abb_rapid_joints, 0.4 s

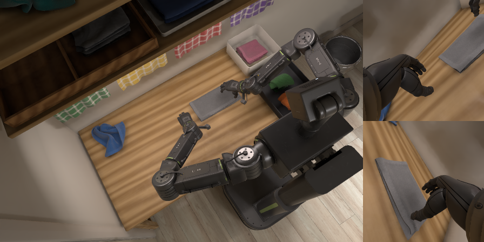R joints 87 24 -127 109 17 -48 98, 477 -11 887, 10 4 -99, 86 49 10, 64, tips 12 1 105, 18 77 106, 3 77 106, -11 78 102, -23 79 90. L joints 65 74 -101 125 16 -45 76, 446 261 918, 11 -2 -99, -98 16 -11, 41, tips 12 -13 104, 18 -67 105, 3 -67 105, -11 -68 103, -24 -69 92. Torso joints 802. Base. Camera -59 452 2288, 36 -11 -93, -52 -85 -10
T_ROB_R: MoveAbsJ [86.6,23.7,-127.0,108.6,17.3,-47.8,97.6], vmax, fine, tool0;
T_ROB_R: g_MoveTo 63.6;
T_ROB_R: Set_thumb [12.5,1.0,104.8];
T_ROB_R: Set_index [18.0,77.2,105.5];
T_ROB_R: Set_middle [3.2,77.2,105.6];
T_ROB_R: Set_ring [-10.9,77.6,102.4];
T_ROB_R: Set_little [-23.4,78.7,90.4];
T_ROB_L: MoveAbsJ [65.2,74.4,-100.6,125.5,16.1,-45.0,75.7], vmax, fine, tool0;
T_ROB_L: g_MoveTo 41.3;
T_ROB_L: Set_thumb [12.5,-12.7,104.2];
T_ROB_L: Set_index [17.8,-66.7,105.0];
T_ROB_L: Set_middle [3.5,-66.6,105.2];
T_ROB_L: Set_ring [-10.7,-67.5,102.6];
T_ROB_L: Set_little [-23.6,-68.5,92.1];
Set_torso [801.7];
Set_base [0.0,0.0,0.0];

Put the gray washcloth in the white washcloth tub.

T_ROB_R: MoveAbsJ [89.9,18.2,-129.6,98.2,26.5,-28.5,83.1], vmax, fine, tool0;
T_ROB_R: g_MoveTo 63.3;
T_ROB_R: Set_index [17.9,77.4,105.5];
T_ROB_R: Set_middle [3.2,77.4,105.6];
T_ROB_R: Set_ring [-10.9,77.7,102.4];
T_ROB_R: Set_little [-23.3,78.7,90.1];
T_ROB_L: MoveAbsJ [69.2,83.0,-101.1,122.7,29.9,-35.0,59.9], vmax, fine, tool0;
T_ROB_L: g_MoveTo 41.5;
T_ROB_L: Set_thumb [12.6,-12.3,104.2];
T_ROB_L: Set_index [17.7,-67.0,105.0];
T_ROB_L: Set_middle [3.4,-66.7,105.2];
T_ROB_L: Set_ring [-10.7,-67.3,102.6];
Set_torso [802.6];
